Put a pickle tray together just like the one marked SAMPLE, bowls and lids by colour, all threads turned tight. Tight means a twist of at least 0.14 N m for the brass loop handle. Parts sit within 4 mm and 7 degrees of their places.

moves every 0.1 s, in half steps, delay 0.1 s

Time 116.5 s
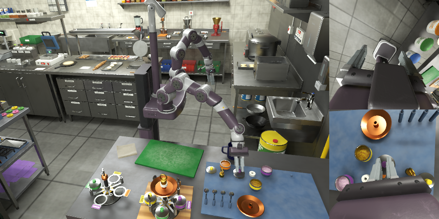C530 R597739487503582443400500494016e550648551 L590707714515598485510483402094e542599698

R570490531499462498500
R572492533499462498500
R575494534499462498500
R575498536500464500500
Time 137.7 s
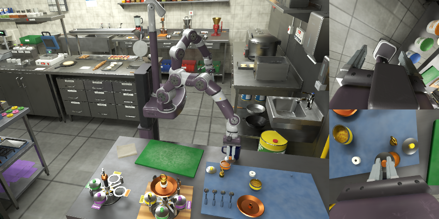C530 R583738512492594466403501524016e547632556 L590707714515598485510483402094e542599698

R484514515
hold
hold
hold
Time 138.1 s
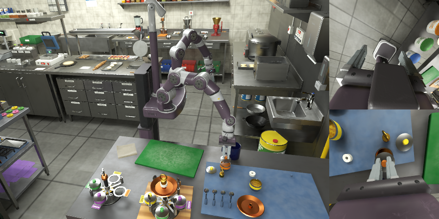C530 R580741514492594467403500525016e547633556 L590707714515598485510483402094e542599698

R496500493
R494502485
R495504485
R496506487
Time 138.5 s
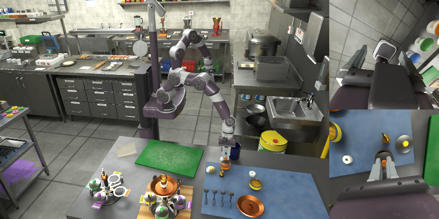C530 R579742512492594467403500525016e547634555 L590707714515598485510483402094e542599698

R497506490
R497506497
R498508499
R498510501
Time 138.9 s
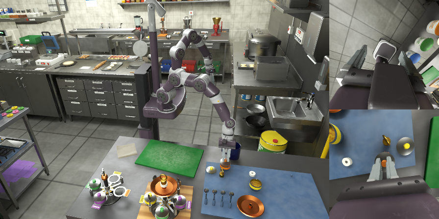C530 R579744511492594467403500525016e547635554 L590707714515598485510483402094e542599698

R498510501
R498510501
R498506501
R498504501500500500540
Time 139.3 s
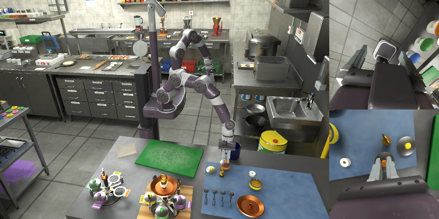C530 R579746511492594467403500525016e548637553 L590707714515598485510483402094e542599698

R498502501500500500540
R498500501500500500540
R498498501500500500521
hold
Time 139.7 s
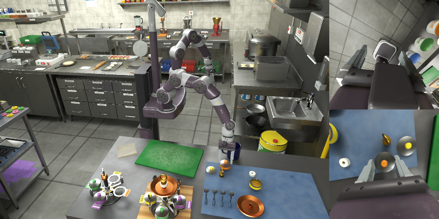C530 R579746511492594467403500525056e548637553 L590707714515598485510483402094e542599698

hold
hold
hold
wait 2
R499510502
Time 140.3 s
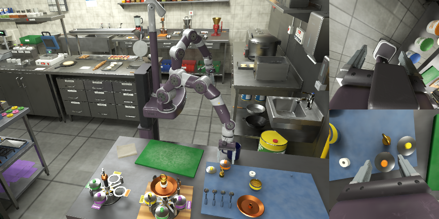C530 R579746511492594467403500525073e548637553 L590707714515598485510483402094e542599698

R499522504
R499524504
R499520502
R500512500
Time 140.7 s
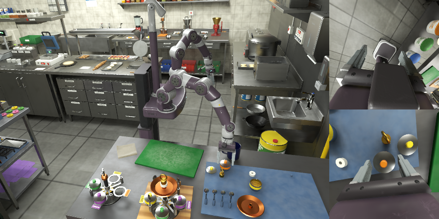C530 R579751511491594467403500525073e549641553 L590707714515598485510483402094e542599698

R498506501
R498502501
hold
hold
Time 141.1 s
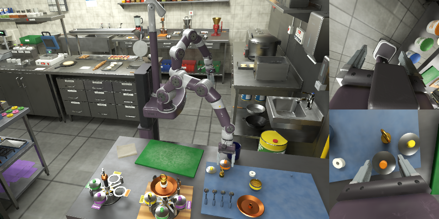C530 R579752511492594467403500525073e549642553 L590707714515598485510483402094e542599698

R498498501500500500460
R498498501500500500460
R498498501500500500460
R498498501500500500490
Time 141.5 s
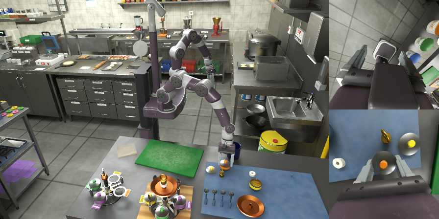C530 R579752511491594467403500525061e549642553 L590707714515598485510483402094e542599698

R498498501500500500490
R498498501500500500490
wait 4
R498486501
R498472501
R498454501
R494440500
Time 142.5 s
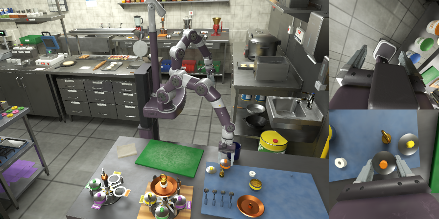C530 R579749511491594467403500525061e548638554 L590707714515598485510483402094e542599698

R471430494500502500500
R443430484500506500500
R418440477500508500500
R402452471501510502500
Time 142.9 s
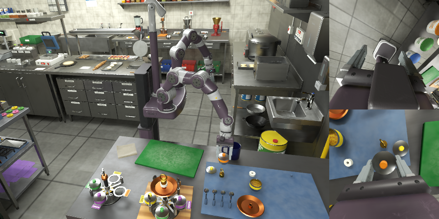C530 R572735509492594467404501527061e539625554 L590707714515598485510483402094e542599698

R395460469501514502500
R393464469501516502500
R393468469501516502500
R392472467499516502500
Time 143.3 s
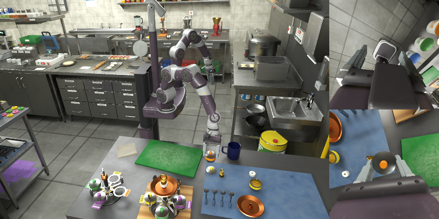C530 R550726503489594468407501536061e526616552 L590707714515598485510483402094e542599698

R390476468499516502500
R388476469499516502500
R388478469501516502500
R388480469501516502500
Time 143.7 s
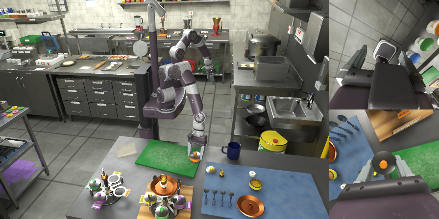C530 R527722496485594470411500546061e514611550 L590706714515598485510483402094e542599698

R390484468498516501500
R390484468498516501500
R388486469499516502500
R388488467499514502500
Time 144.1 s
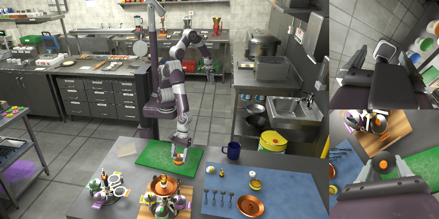C530 R504719490482594472417501556061e503609547 L590706714515598485510483402094e542599698

R388492469501512502500
R388494469499512502500
R390498468499512502500
R388500467499510502500e448520478
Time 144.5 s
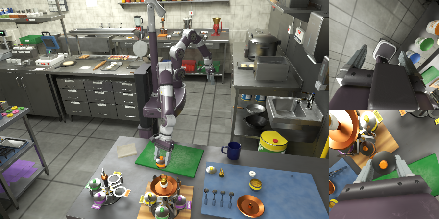C530 R480718483479594474422501563061e491610542 L590706714515598485510483402094e542599698

R388504467499510502500
R390506468499508502500
R390514468499506502500
R393524469
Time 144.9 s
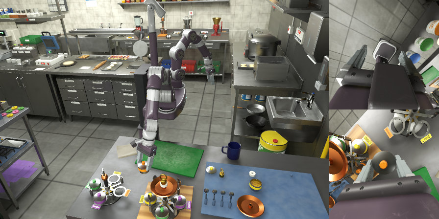C530 R457720476478594475426500568061e479616536 L590706714515598485510483402094e542599698

R398534472
R405546474498502501500
R425556479
R445560485499502502500
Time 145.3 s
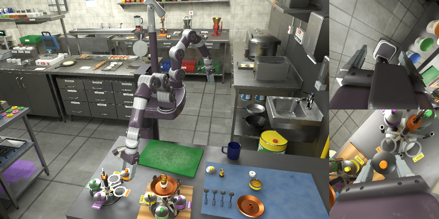C530 R436729470478594476427501569061e468627530 L590706714515598485510483402094e542599698

R469554493499502502500
R487542498
R496520501
hold
